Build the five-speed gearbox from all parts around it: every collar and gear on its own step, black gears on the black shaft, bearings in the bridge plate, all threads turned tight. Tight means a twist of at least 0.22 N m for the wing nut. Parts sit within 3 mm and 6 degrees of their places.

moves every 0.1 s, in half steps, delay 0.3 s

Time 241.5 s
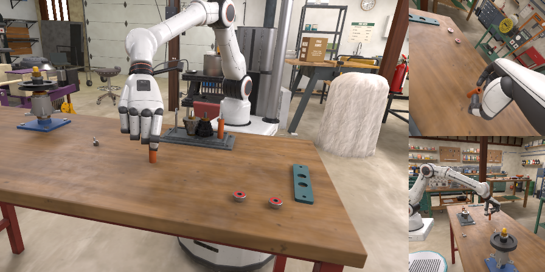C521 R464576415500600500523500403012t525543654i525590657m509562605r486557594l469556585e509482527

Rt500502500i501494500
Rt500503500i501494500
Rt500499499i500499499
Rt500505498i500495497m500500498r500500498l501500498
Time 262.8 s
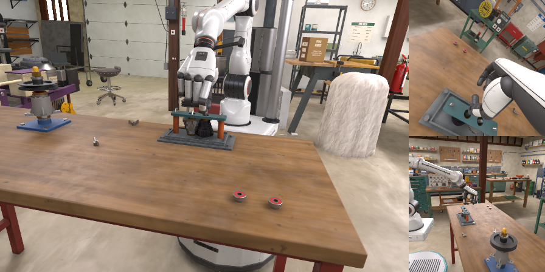C521 R501559440502600502484502401017t524540655i524594656m509561605r486557594l470556584e536467565

R528524403496498501500
R527524401
R527524401496498501500
R527526401
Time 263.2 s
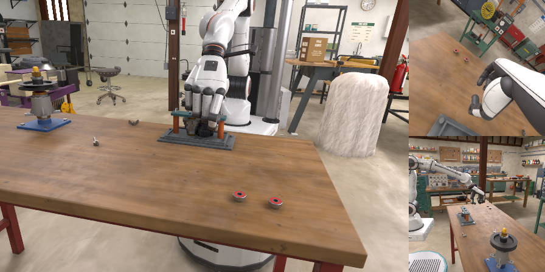C521 R508564418501600502485502401017t524540655i524594656m509562605r486557594l470556585e531470546

R529528401496498499500
R527526406496498501500
R526526410494498502500
R521524422494498502500
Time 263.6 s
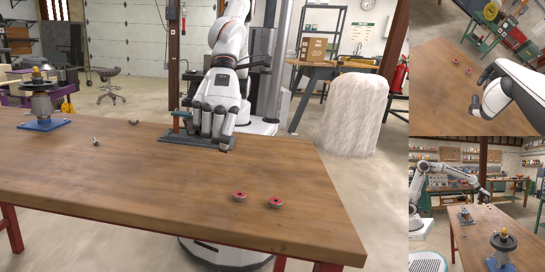C521 R514570396501600502487502401017t524540655i524594656m509562605r486557594l470556585e530477526

R514522445
R507512470
R503504489
hold
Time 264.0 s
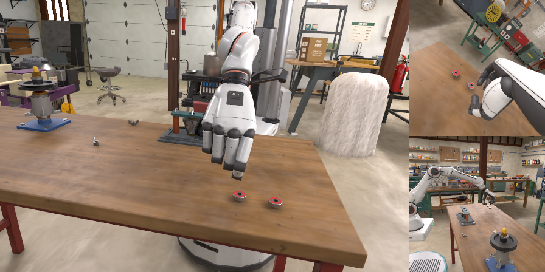C521 R519576379500600502488502401017t524540655i524594656m509562605r486557594l470556585e530486512

hold
hold
R499498503
hold
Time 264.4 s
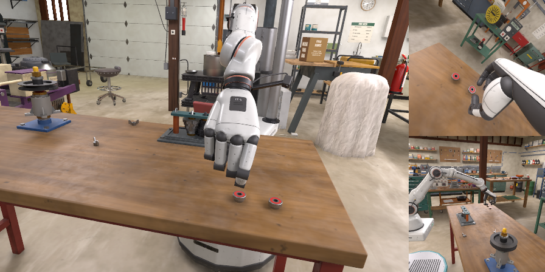C521 R519577377500600500488500401017t524540655i524594656m509562605r486557594l470556585e530487511

R499496503
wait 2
R499498504
hold
R498500501
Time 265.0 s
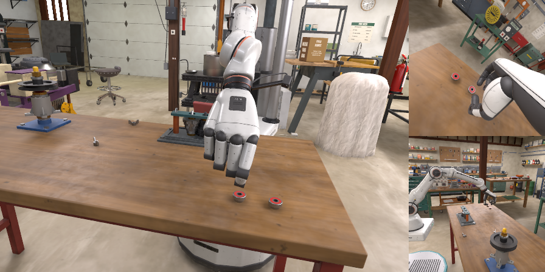C521 R519577377500600500488500401017t524540655i524594656m509562605r486557594l470556585e530487511

R499512490500498500500
R498528482
R499540484
R500544487
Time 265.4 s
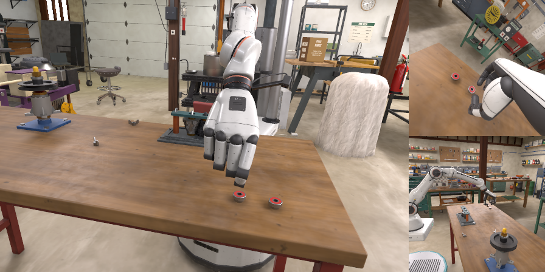C521 R519578376500600500489500401017t524540655i524594656m509562605r486557594l470556585e530488510

R500532494
R500520500
hold
hold
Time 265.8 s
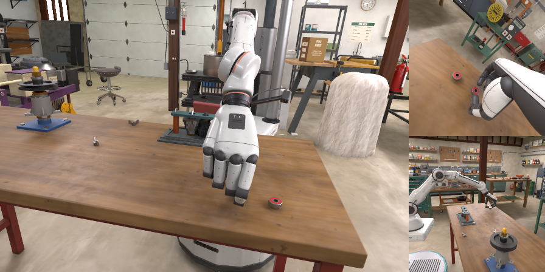C521 R519587373500600501489501401017t524540655i524594656m509562605r486557594l470556585e529492505

hold
R499498503
Rt500503500i500497500
Rt501506500i501495500
hold
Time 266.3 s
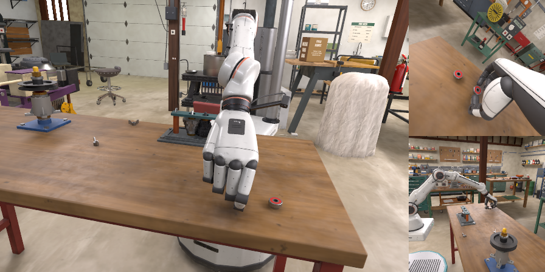C521 R519588373500600500489500401017t524540655i524594656m509562605r486557594l470556585e529492505

Rt500503500i500495500
Rt500498499i500499499
Rt500501498i500496498m500500497r500500497l501500498
Rt500506497i501493497m500499495r500500496l501501496
Rt501507497i501492497r500500496
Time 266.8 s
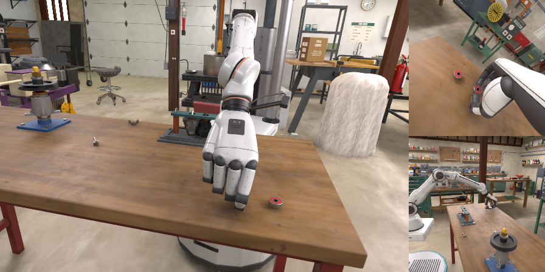C521 R519588373500600500489500401011t524544655i525591657m509562605r486557594l470556585e529492505

Rt501509497i501492497m500500495r500500496l501501496
Rm500500495r500500496l501501497
Rr500500496l501501497
Rm500500496r500501496l500501497
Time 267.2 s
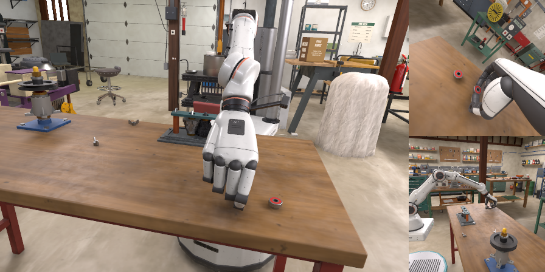C521 R519588373500600500489500401009t524544654i525588656m509561601r486557590l470556581e529492505

Rm500500496r500501496l500500497
R499494503m500500496r500501496l500500497
R499482504500496500500m500501496r499501496l500501497
R496468514500492500500
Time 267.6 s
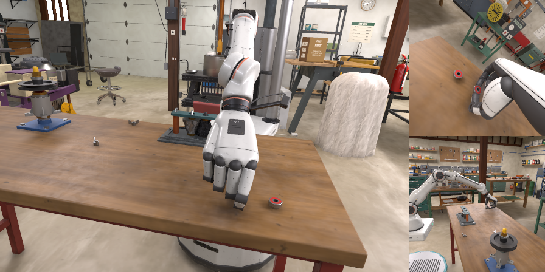C521 R519588373500600500489500401009t525544654i525589656m509561595r486558585l470558577e529492505

R485458540500488500500
R476454569499486498500m500502498r500502499l500501499
R468452590499486498500
R466456599502486499500
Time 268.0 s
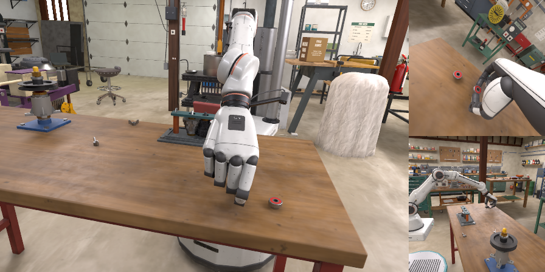C521 R519584375499600500493500400010t525545654i525589656m509562590r486558581l469559573e528489509

R464462604502484499500i501492497r499502499
R464466604502484499500
R462468606504484499500
R464470604504486499500
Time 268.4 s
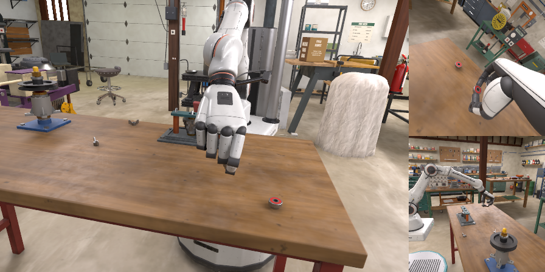C521 R511574396499600499505499400010t525544654i525589656m509564589r486560580l469560572e527477526

R464472604504486499500
R465472608504484499500
R465472608504484499500
R462472606504484499500
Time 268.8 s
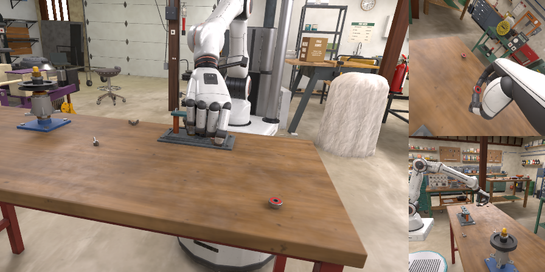C521 R504568416499600498515498401010t525545654i525589656m509564589r485561579l469560572e528471543

R462474606504484499500
R464478606506484498500
R464482604506484500500
R467488594504486501500
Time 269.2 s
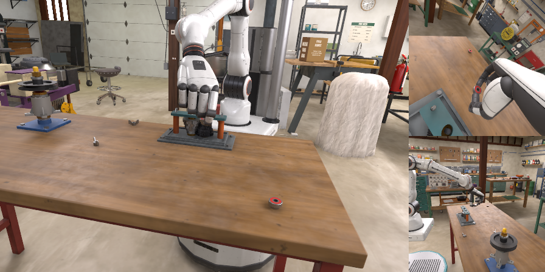C521 R496562438500600498526498403010t525545654i525589656m509564589r485561579l469560572e532468558

R475500573504488501500
R485512547506490498500
R492512521506494498500
R496506508
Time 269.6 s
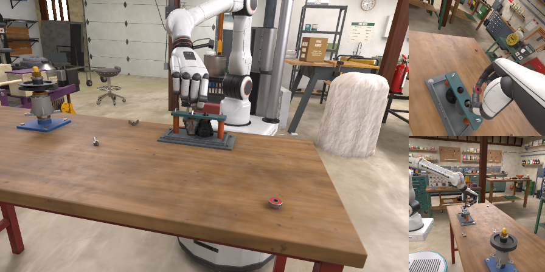C521 R489559459499600498536498407010t525544654i525589656m509564589r485561579l469560572e537467566

R499500503
hold
hold
hold
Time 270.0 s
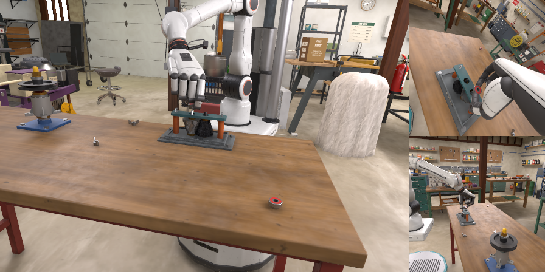C521 R488561463500600499540500408010t525545654i525589656m509564589r485561579l469560572e536467565

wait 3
R500502500498500501500
R500504500494500502500
R500502500494500500500
R499502503494500500500
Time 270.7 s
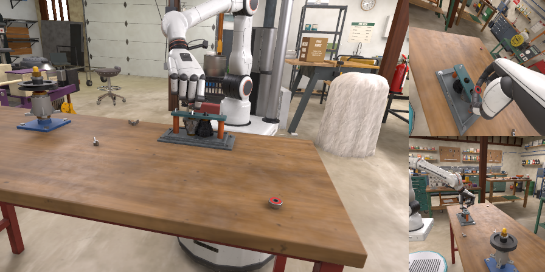C521 R488561463500600500540500408010t525545654i525589656m509564589r485561579l469560572e536467565

R501508502t500507498
R501512502
R500508500
R500504500
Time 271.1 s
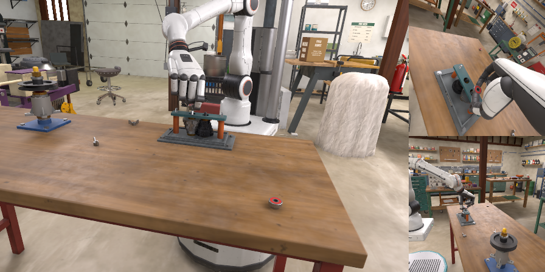C521 R488562463500600496540496408010t525544654i525589656m509564589r485561579l469560572e537467566

hold
hold
R500498500
hold
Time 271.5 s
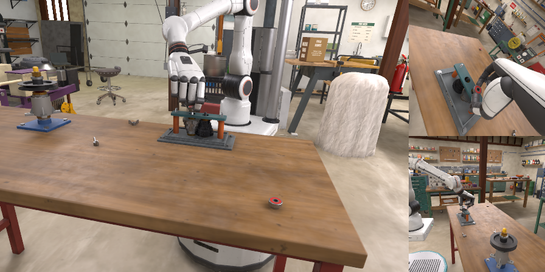C521 R488563463500600495540496408010t524544654i525588656m509564589r485561579l469560572e537467566

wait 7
Rt500503499i500496498
R500502500t500499500i500500501r501500500l499500500
R501504502i500501500
Rt500499500i500502500
Rt500498500i500502499
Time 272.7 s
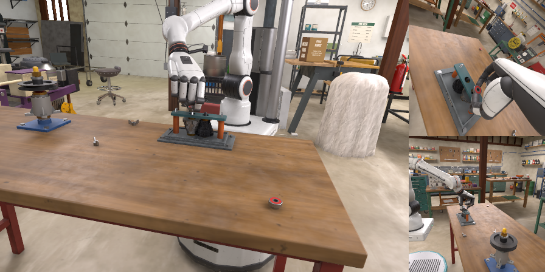C521 R488563463500600496540496408012t524543654i525588656m509564589r486561579l468560572e537467566

Ri500502500r499500500l501500500
hold
Rm500499504r499499502l502498503
Rm500499508r500498506l501499504
Ri499501500m500499508r500498505l501497507
R498492501m500500509r500498508l501499504
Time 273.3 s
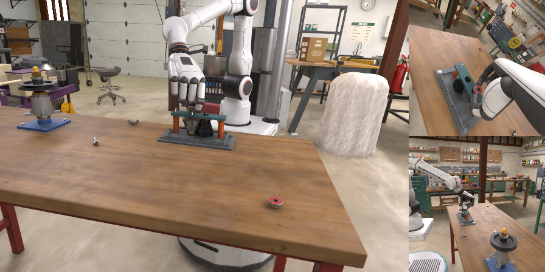C521 R488564463500600496540496408016t524541654i525592656m509564589r486561580l468560572e537467566

R498484501i500501500m500499508r500500505l502497505
R498476501m500499507r500501505l501498504
R496474501498500501500m500500503r500500503l501498504
R497480503m500500502r500500503l500500503
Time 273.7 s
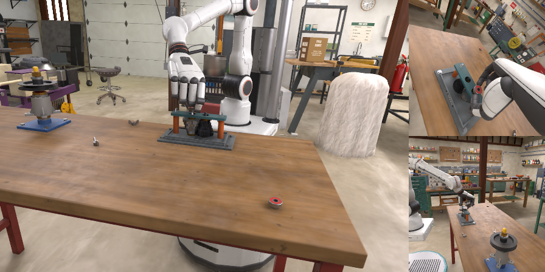C521 R488563463500600496540496408016t524540654i524593656m509563599r486558588l469557579e537467566

Rr500499502
Rr500499502
hold
R500498500t500506500i500494500r500499501
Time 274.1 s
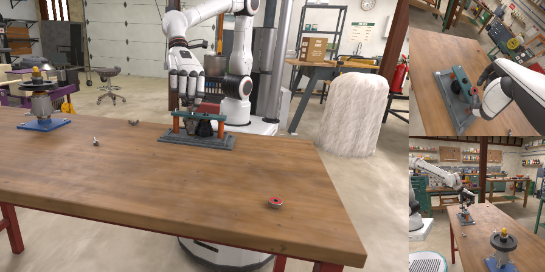C521 R487558463499600495540495408016t524540654i525593656m509562604r486559592l470555584e538467567

Ri500493500
Rt500502500i500498499m500500499r500500499
Ri500498500m500500501r499500500
Rt500501500i500495500m500500501r500500501
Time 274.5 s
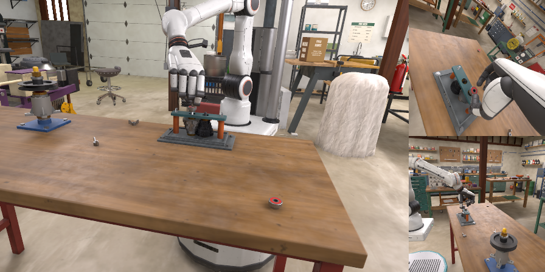C521 R487558463499600495540496408009t524545654i525589657m509562605r486557594l469555584e538467567

Ri500496501r500500501
Rt500504500i500496500
Rt500504501i500498500
hold
Rt500500499i500497499m500500499r500500499
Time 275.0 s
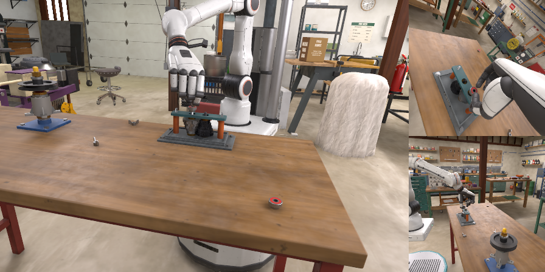C521 R487558463499600495540496408006t524546654i525585657m509561605r486557594l469555584e538467567

R498498501t501504497i501494497m500500496r500500496l501501497
Rt500501499i500498499m500501500r500500499l501500500
Rt501504499i501497498m500500499r500500498l501501499
R501498502t500499502i500503502m500500503r500500502l500500502
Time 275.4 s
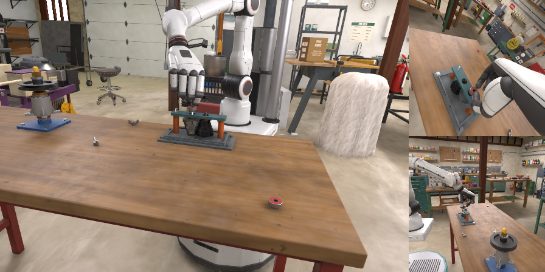C521 R487558463499600495540496408001t524549654i526582656m509561604r486557593l470555584e538467567

hold
R501500502
Ri499501500
R500502500
R500504500
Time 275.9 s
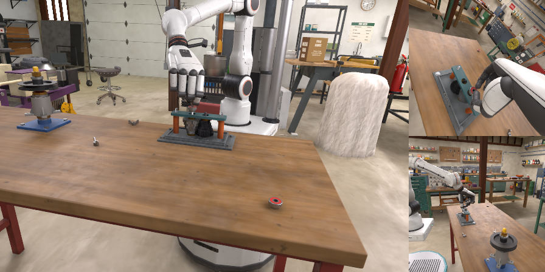C521 R487558463499600495540496408000t525550655i526583657m509561605r486557594l470556584e538467567

R501508502
R501510502
R500514500
R498518501
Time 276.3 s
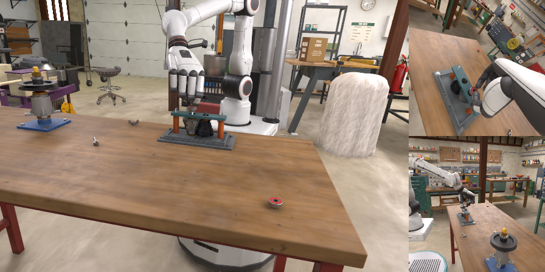C521 R487559463499600495540496408001t525550655i525583657m509561605r486557594l469556584e537467567

R499522503
R499526503
R501530502i500501502
R501534502t500502500i500500501m500500499r500500499l501500499
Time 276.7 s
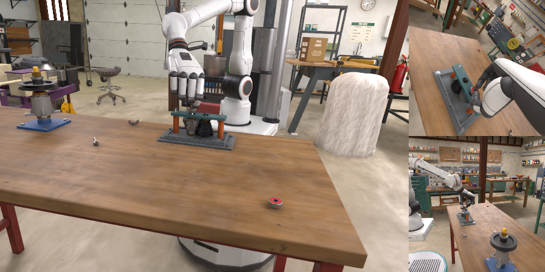C521 R487560462499600494540495408000t525551654i526583655m509561605r486557594l469556584e537467566

R501536502t500504499i500498500m500500497r500500497l501500497
R501538502
R501538502t501499501i500502502m500500499r500500499l500500499
R501534504t501494504i499506504m499500502r500500502l500500502
